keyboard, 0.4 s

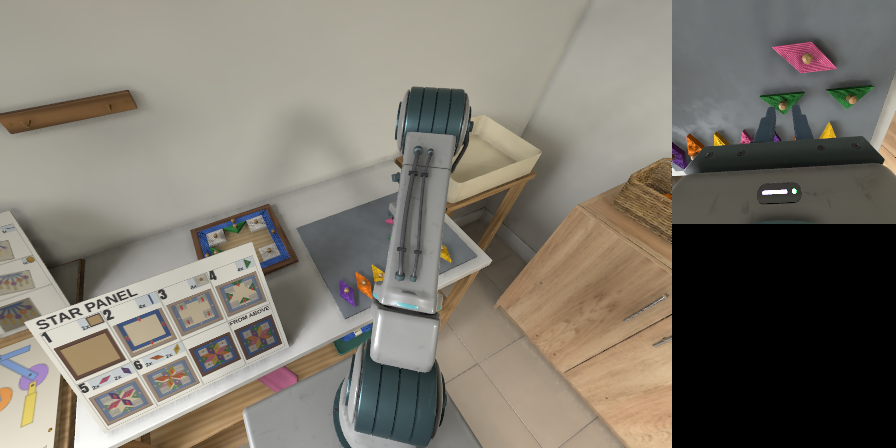R 213 740 634, 1 100 0, 90 -1 44, 23. Base. Camera 798, 0 75 66, 100 0 0

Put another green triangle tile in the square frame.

> d1 f3
